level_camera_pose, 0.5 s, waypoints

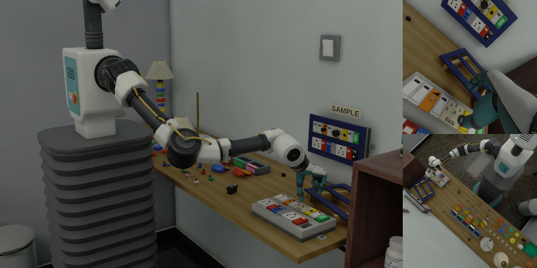R 354 590 1360, 10 99 6, 81 -11 57, 61, tips 14 8 125, 24 85 126, 7 85 126, -10 40 66, -21 39 60. Base. Camera 682, 0 27 96, 100 1 0
R589647590510599506581489557061t500500500i500500500m500500500r500500500l500500500 B500500500

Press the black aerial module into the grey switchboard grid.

R551647625505600503568495573062r500500499
